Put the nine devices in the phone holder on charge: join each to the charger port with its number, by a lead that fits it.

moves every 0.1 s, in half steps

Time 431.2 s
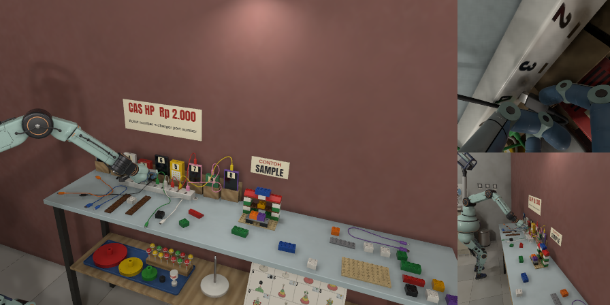C524 R406698619533566567517426565025t500528601i515507631m485508631e321603551

Rt500499499i491499495
Rt500499499m508497495
hold
Rt500499498
hold
hold
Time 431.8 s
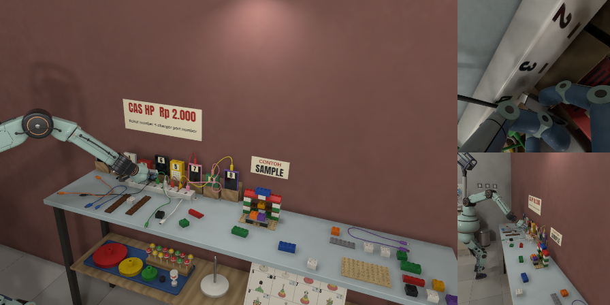C524 R406698619533566567517426565023t500527598i514507630m485507631e321603551

R500502497510496497500
R499502496521494495500
R501504494526492491500
R501502494527492490500
R500504493526492491500
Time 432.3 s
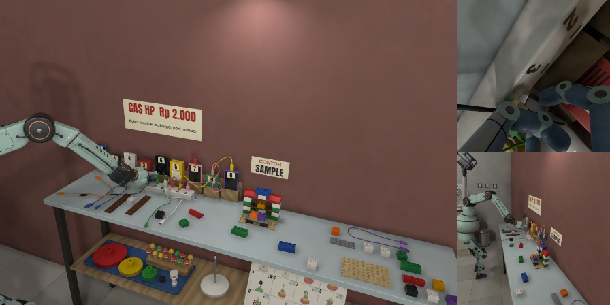C524 R406698619533552579509415552023t500527598i514507630m485507631e324607548

R500504493524494492500
R501504494516496495500
Rt500499499
Rt500498500i494498496
Rt500497502i494498497
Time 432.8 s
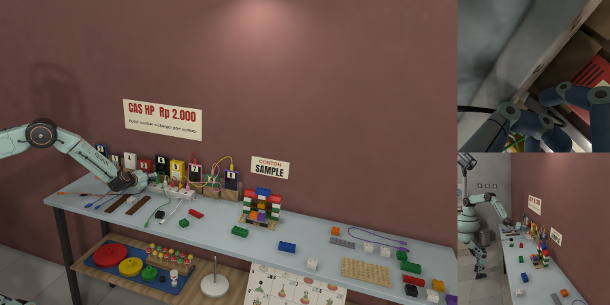C524 R406697618532542585505410543024t500527595i514508630m484507631e326610546

Rt500496503
Rt500496505
R500504503500504500500t500496506
R500502503500510500500
R498502504502514499500t500504503
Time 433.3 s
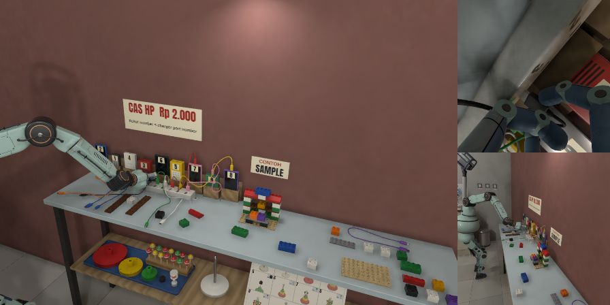C524 R406697618535542584506410543021t500524600i514507631m485506630e325609547

R497502502503516500500t500506496
R498502501503512500500t500506490
R500504500500506500500t500503494
R500506500t500499499
R500508500500498500500t500498504m508497495
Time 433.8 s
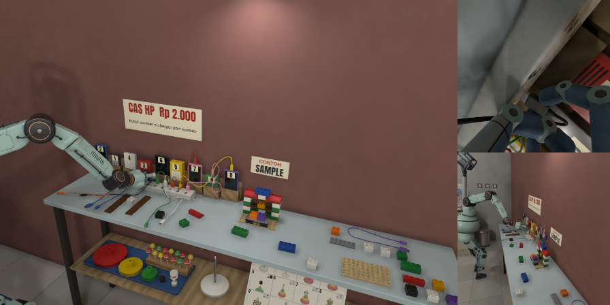C524 R406697618542542581510410542025t500530594i514507631m485507631e324607549

hold
Rt500497506
R500506500t500496507i494499497
Rt500496507
Rt500496505
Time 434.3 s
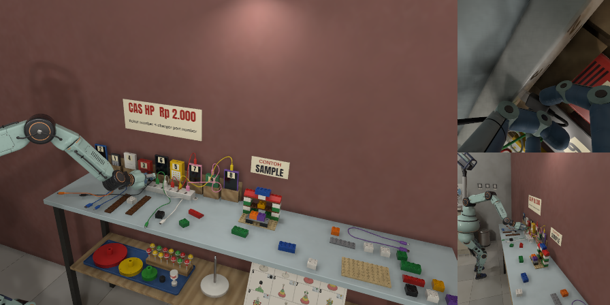C524 R405698617541542581509410542023t500526601i515507631m485507631e324607549

Rt500496501
R502506499
R502508499497500502500t500498499
R500508497489500505500t500500496i494498497
R500506497479500508500t500503492
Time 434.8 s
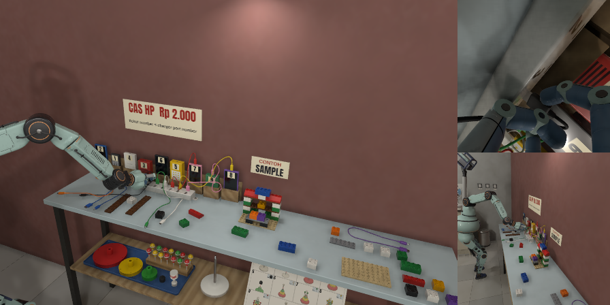C524 R405698617540545579511411545022t500523599i515508631m485507631e323606549

R499504498475500510500t500504494
R499502498474500512500
R499502498474500509500
R499502498479500508500
R500502500486500505500
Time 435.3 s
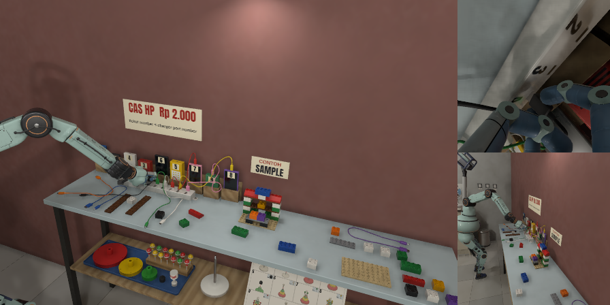C524 R405699616536564568517424563025t500527594i515508632m485507631e321602550

hold
hold
R502504499
R502506499
R502508499
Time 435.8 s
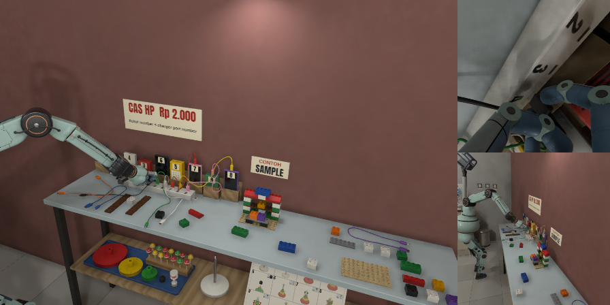C524 R406699616535566566518426565025t500527593i515508632m485507630e321602550

R501508502
R501508502
hold
Rt500500506
Rt500501507m506497496
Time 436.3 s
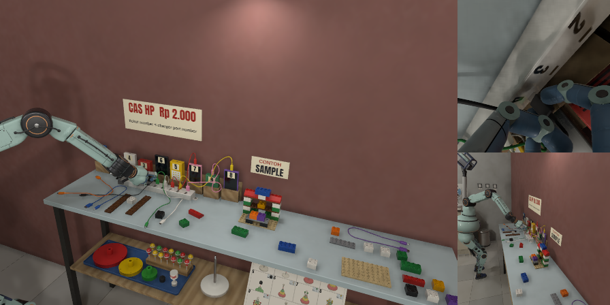C524 R406699616536566566518426565025t500527594i516508632m486507630e321602550

Rt500490519i497499501m502500503
R500504500495500504500t500464531i503503501m495504503
R500500500492500506500t500453530m495505503
R501498502489500505500t500461520i504503500m494503502
R500508500487500507500t500469513i502501500m497501501
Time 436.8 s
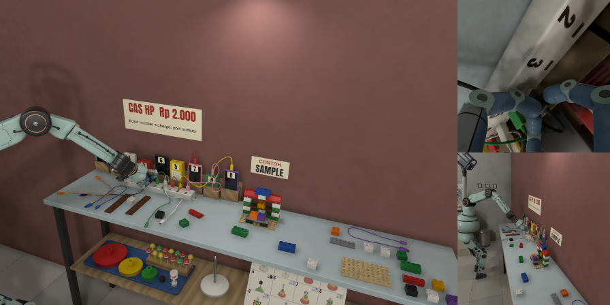C524 R406697616534570562519430569015t500497624i518511633m482511633e320600551

R501508502490500510500t500471510
R501496502492498513500t500471510
R504488502495498514500t500472509m500501500
R506482508495500514500t500484505
R504482509493500515500t500489502i497498498m503499498
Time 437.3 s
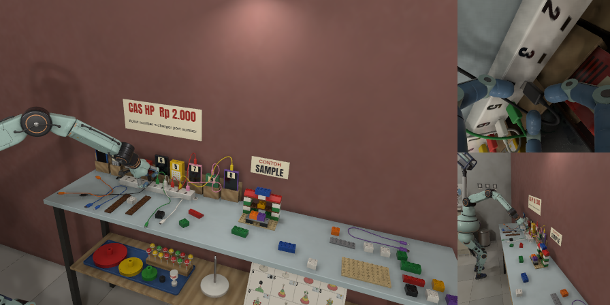C524 R406694617526579556526439575037t500465635i519511633m481511633e320601551

R503484508492500516500t500507497i490494494m510494494
R504490502494500509500t500517493i484491489m516491489
Rt500509498i502501501m498501501
Ri502502503m497502503
Rt500504502i510506506m489506507
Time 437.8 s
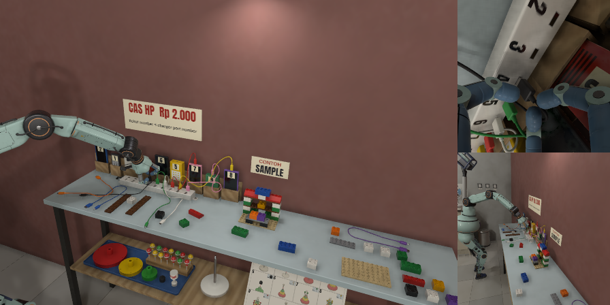C524 R406692618520583553530444577022t500473632i513507630m487508630e321604552

Rm494503503
R500500500500498500500i504502501
R501500504504492499500t500502500
R503500508510486497500
R503500508512482496500
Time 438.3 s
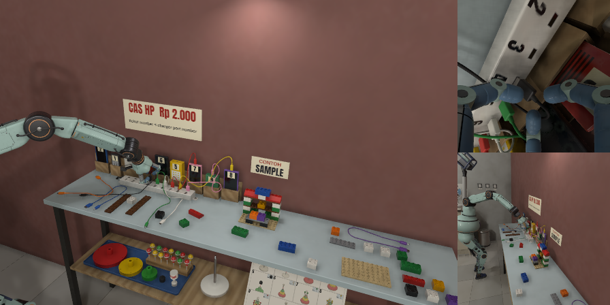C524 R406691619518580557525441576026t500479633i518511633m481510633e322606551

R501500509512482496500
R502498506509488496500
hold
hold
hold
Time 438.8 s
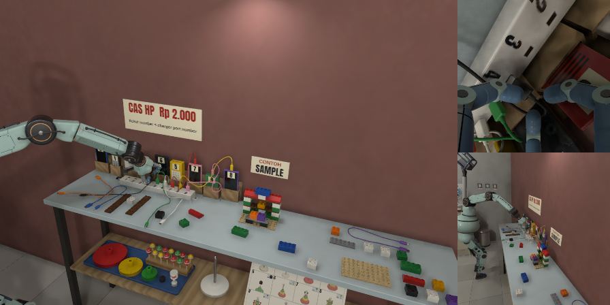C524 R407691620515576563517435574027t500479633i518511633m481510633e324608550

R500502500
hold
R500502500
R500502500
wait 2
R494500492506504498500
R489500481511510495500
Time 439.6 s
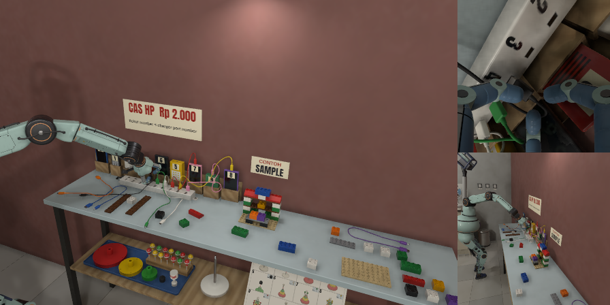C524 R406692619516575564517434573027t500479633i518511633m481510633e323607549

R485504479515512489500
R484510485515514489500
R486516488514514492500
R489518488513510493500
R494512492506506495500
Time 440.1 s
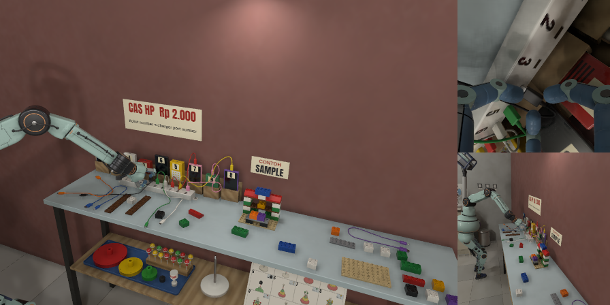C524 R403694615529565570520424562027t500479633i518511633m481510633e321599548

hold
hold
Rt500499500
Rt500506502
Rt500504504
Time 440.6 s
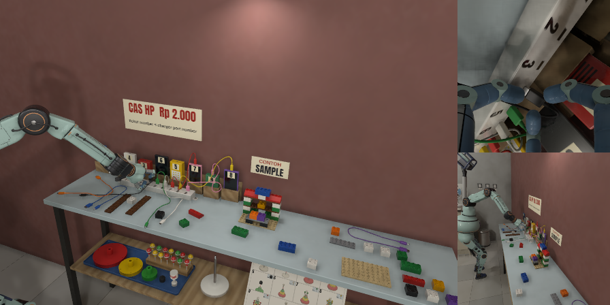C524 R403694615530564570520423561025t500481633i518511633m481510633e320598548

hold
hold
hold
Rt500500501
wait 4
Rt500506502
hold
hold
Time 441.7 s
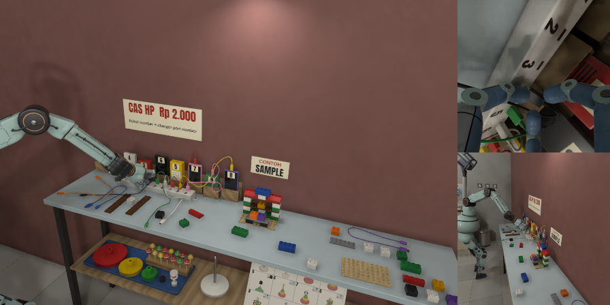C524 R402694614530564570520424561021t500487638i518511633m481510633e320598548

hold
Rt500502500
Rt500501501
Rt500502501
Rt500502501
Rt500503501
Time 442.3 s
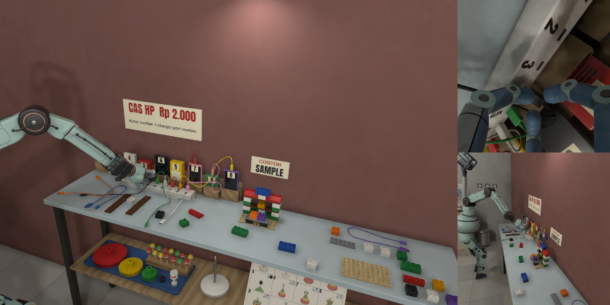C524 R403695615530564570520423561017t500492639i518511633m481510633e320598548

hold
hold
Rt500501500
hold
R500498500
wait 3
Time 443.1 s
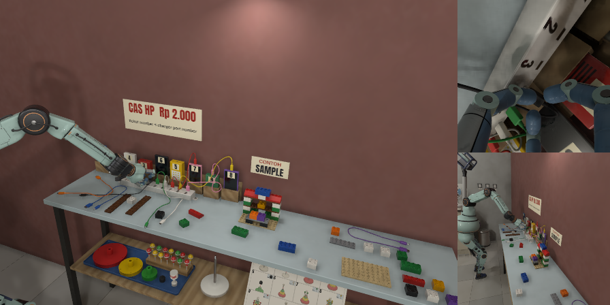C524 R403694615530564570520423561016t500495639i518511633m481510633e320598548

R499488496
R498478494
hold
R500494500
hold
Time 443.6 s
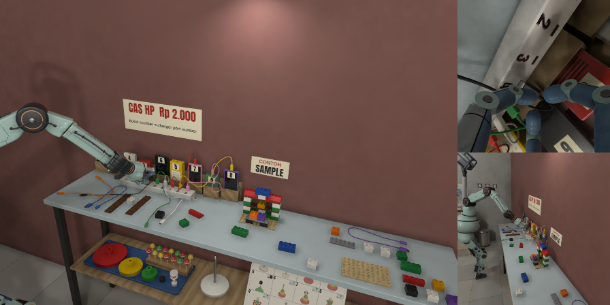C524 R402691614530564570520423561016t500495639i518511633m481510633e320596548

hold
Rt500511494
Rt500512493
Rt500512493
Rt500511492
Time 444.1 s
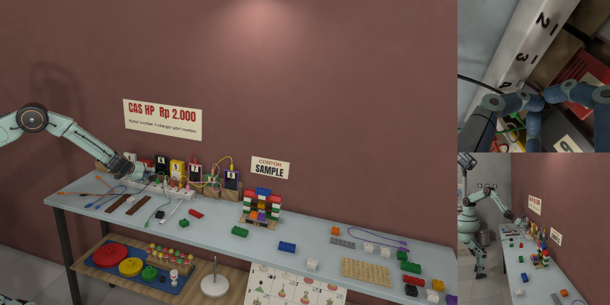C524 R402691614530564570520423561016t500506633i518511633m481510633e320596548

Rt500511492
Rt500511491
Rt500510491
Rt500510490
Rt500508491
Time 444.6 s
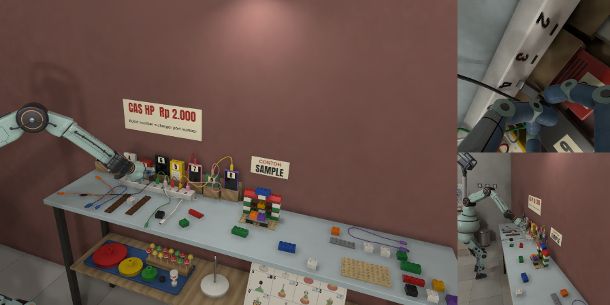C524 R402691614530564570520423561027t500522620i518511633m481510633e320596548

hold
Rt500502496
Rt500501497
Rt500501497
Rt500501497
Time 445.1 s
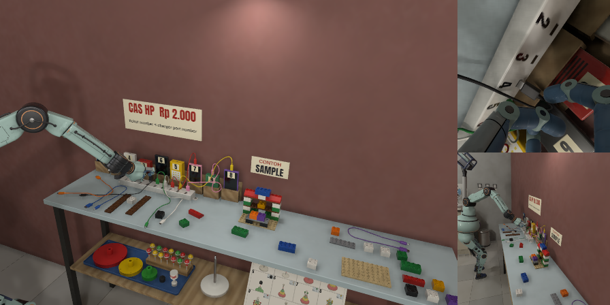C524 R402691614530564570520423561031t500527612i518511633m481510633e320596548

Rt500501496
Rt500500496
Rt500500495
Rt500500494
hold
